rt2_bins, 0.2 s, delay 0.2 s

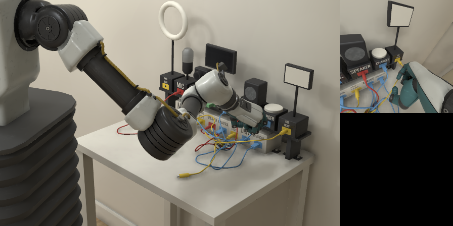R 431 -542 113, 42 9 -90, 22 -97 0, 12, tips 18 28 106, 17 66 108, 7 44 74, -10 40 66, -21 39 59. Base. Camera -1012 -816 809, 86 31 -41, 34 -94 1

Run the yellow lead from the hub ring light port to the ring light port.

0 131 141 128 128 128 155 224 128 128 128 128 128 128 128 128 128 128 128 128 128 128 128 128 128 128
